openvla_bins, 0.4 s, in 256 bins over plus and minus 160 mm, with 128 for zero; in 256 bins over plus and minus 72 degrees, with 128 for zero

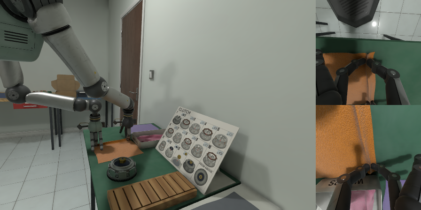R -205 224 1077, -6 98 18, -44 -19 88, 0, tips 0 -5 142, 23 102 129, 0 12 146, -23 102 129. L -378 233 970, -7 98 21, -44 -21 87, 0, tips 0 4 142, 23 -102 129, 0 -13 146, -23 -102 130. Base. Camera 458, 7 -98 -19

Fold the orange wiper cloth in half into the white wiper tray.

128 123 126 128 127 127 0 128 128 128 128 128 128 128 127 127 128 128 128 128 123 127 128 128 128 0 128 128 128 128 128 128 128 128 128 128 128 128 128 128 128
